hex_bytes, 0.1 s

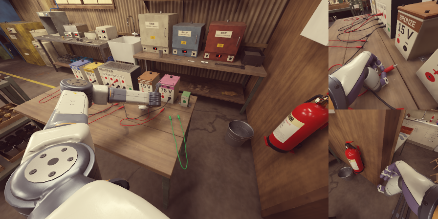R 522 242 107, 4 86 50, 100 0 -9, 22, tips 15 29 124, 21 65 126, 4 65 125, -12 66 122, -28 68 109. L -105 533 642, 19 86 47, 93 0 -37, 0, tips 18 -35 106, 19 -51 108, 7 -45 63, -10 -43 56, -22 -42 51. Base. Head 39 41. Camera 544, 0 66 75, 100 0 0

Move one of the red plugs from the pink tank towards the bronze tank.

800800800800800800C6F8008008008008008008008008008008008008008008007E87FE825800800800FFF800800800800800800800800800800800800800800800800800800800800
